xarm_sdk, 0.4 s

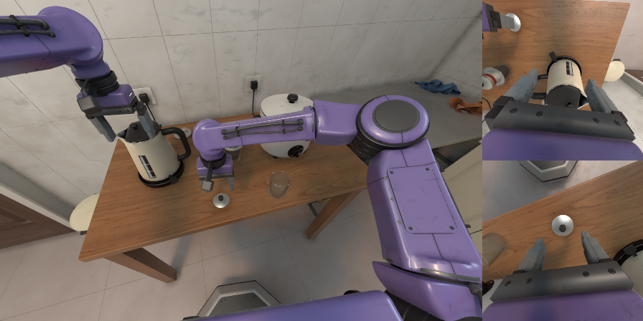R 444 25 851, -1 0 -100, 0 100 0, 70. L 520 240 1028, 0 0 -100, 0 100 0, 94. Base. Camera 129 -9 1316, 67 -8 -74, -12 -99 0
right.set_servo_cartesian([444.1, 25.2, 850.9, -179.8, -0.3, -179.9])
right.set_gripper_position(633)
left.set_servo_cartesian([519.9, 240.4, 1028.0, -179.9, -0.1, 179.9])
left.set_gripper_position(850)
base.move(0.0, 0.0, 0.0)

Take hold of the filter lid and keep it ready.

right.set_servo_cartesian([445.0, 26.6, 831.5, -180.1, 0.1, -179.9])
left.set_servo_cartesian([519.8, 240.4, 1028.6, -179.9, -0.1, 179.9])
